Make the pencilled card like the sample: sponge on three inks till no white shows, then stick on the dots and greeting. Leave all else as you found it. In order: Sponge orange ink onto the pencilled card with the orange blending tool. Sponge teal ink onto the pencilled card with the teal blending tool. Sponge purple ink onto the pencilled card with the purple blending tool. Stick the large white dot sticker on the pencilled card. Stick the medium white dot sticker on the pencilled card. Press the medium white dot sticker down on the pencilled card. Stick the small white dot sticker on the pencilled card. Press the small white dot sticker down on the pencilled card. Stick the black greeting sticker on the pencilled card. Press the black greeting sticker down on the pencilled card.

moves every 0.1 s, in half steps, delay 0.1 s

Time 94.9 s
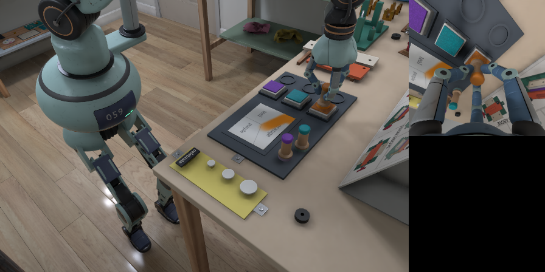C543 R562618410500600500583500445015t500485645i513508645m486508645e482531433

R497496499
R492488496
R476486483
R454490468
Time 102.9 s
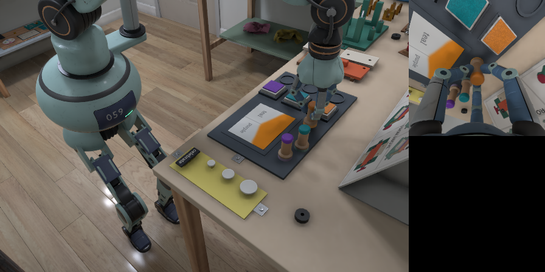C543 R552621397500600500583500445015t500485645i514508645m486508645e477526427

R500508500t499522487i469483475m530481475
hold
hold
Rt500512495i483490490m517490490
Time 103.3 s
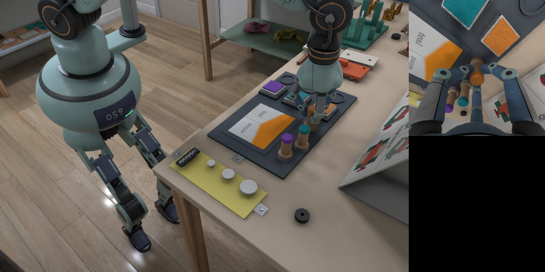C543 R552623397500600500583500445015t500485645i513508645m486508645e477527427

Rt500501500i500499500m501500500
Rt500498500i502501500m498501500
Rt500496499i503502500m497502500
Rt500491500i507505500m493504500
Rt500489500i509505500m491505500
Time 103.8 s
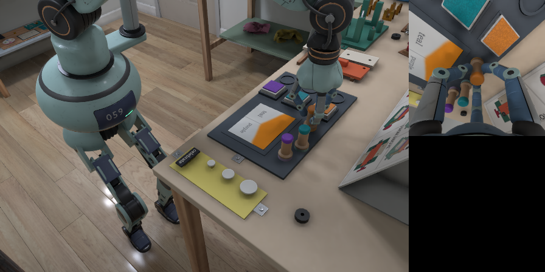C543 R552624397500600500583500445022t500482645i516509646m483509646e477527427

Rt500492501i507504501m493504501
Rt500497501m497502501
hold
hold
hold
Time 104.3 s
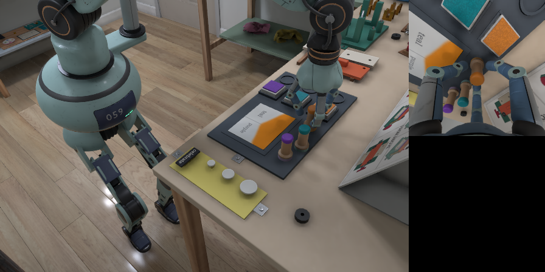C543 R552624397500600500583500445039t500473647i524514647m476514647e477527427

hold
R500492500500496500500
R500480500500492500500
R500462500500488500500
R497450499500484500500
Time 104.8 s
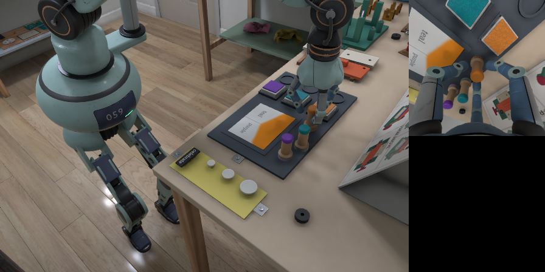C543 R552621397500600500586500448039t500473647i524514647m476514647e477526427

R489452493500482500500
R477462482500482500500
R466480465500482500500
R461496450500482500500
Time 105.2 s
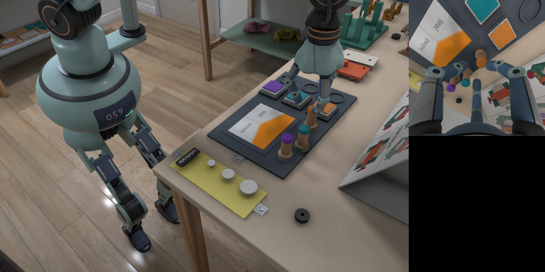C543 R548611394500600500592500460039t500473647i524514647m476514647e473521427

R472502444501482502500
R484504444501482502500
R493504458500486500500
R498502473500490500500
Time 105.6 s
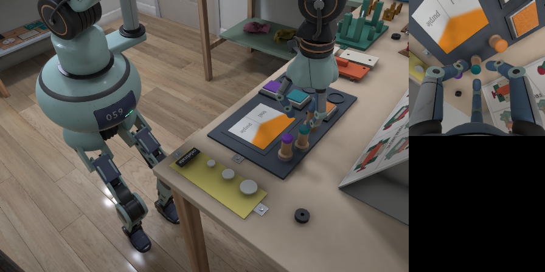C543 R542611382500600501596500473039t500473647i524514647m476514647e470521422

hold
R499500498498498501500
hold
R500500500
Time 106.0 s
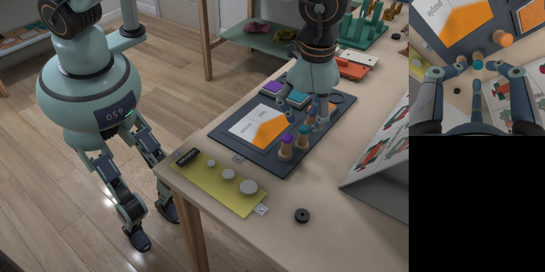C543 R542612380500600500597500477039t500473647i524514647m476514647e470522420

hold
R502508499
R502516499
R502528499
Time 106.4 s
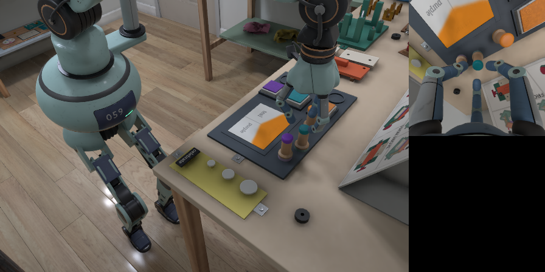C543 R542613380500600500597500477039t500473647i524514647m476514647e470522420

R502538499
R502538499
R500534500
R500522500
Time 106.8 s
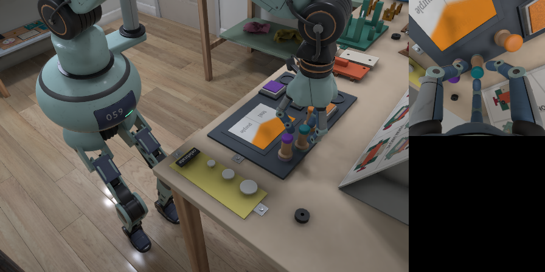C543 R543620380500600500597500477039t500473647i524514647m476514647e472525419

R500512500
R500506500
hold
hold
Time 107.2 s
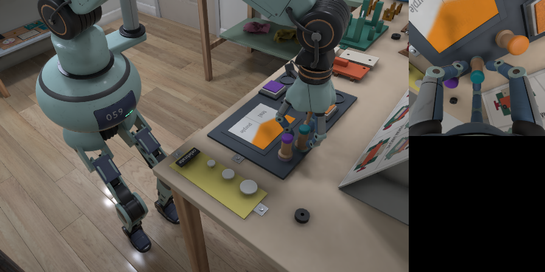C543 R543623380500600500597500477039t500473647i524514647m476514647e473527419

Rt500512500i490494500m511494500
Rt500513500
Ri489494500m510494500
Rt500507497i491495496m509494496
Rt500515492i480489488m519489488
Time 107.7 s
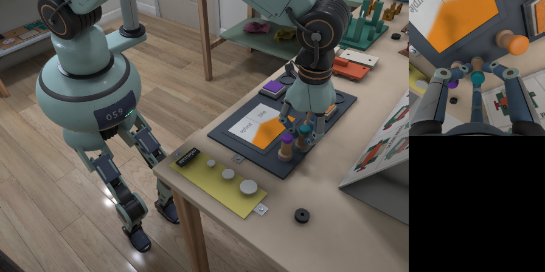C543 R543623380500600500597500477019t500484647i516509647m485509647e473527419

Rt500520488i475486482m525486482
Rt500518490i479487486m522488485
hold
Rt500518490i478487485m523487484
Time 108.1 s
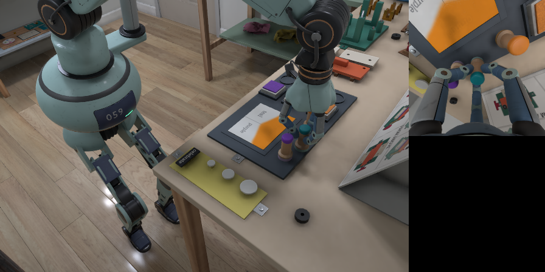C543 R543623380500600500597500477016t500485646i514508646m486508646e473527419

Ri477487485m524487484
Ri477487484
R500494500
R500484500
R501474508t500519490
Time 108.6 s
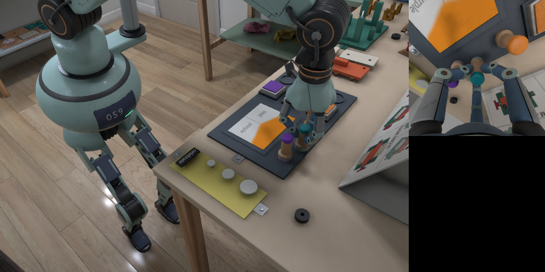C543 R543622380500600500597500477016t500485646i514508646m486508646e473526419

R498464521
R496464545
R493476576
R496490594
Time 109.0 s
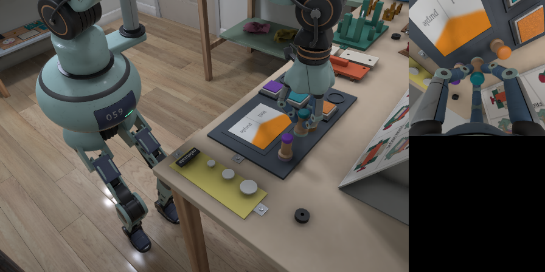C543 R542615387500600500597500477016t500485646i514508646m486508646e471521422

R503496602
R513498599
R520498594
R524502583
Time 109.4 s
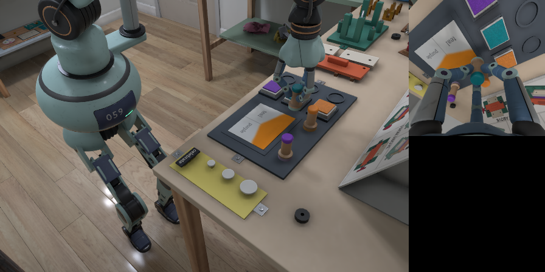C543 R544614409500600499597500477016t500485646i514508646m486508646e469514432

R524504568502500499500
R518510551
R512516530
R504516513
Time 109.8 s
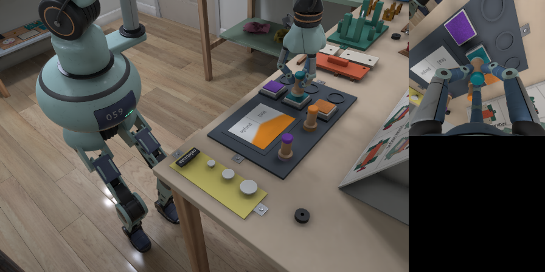C543 R549616422500600500597500477016t500485646i514508646m486508646e472514438

R501514504
R500510500
hold
hold
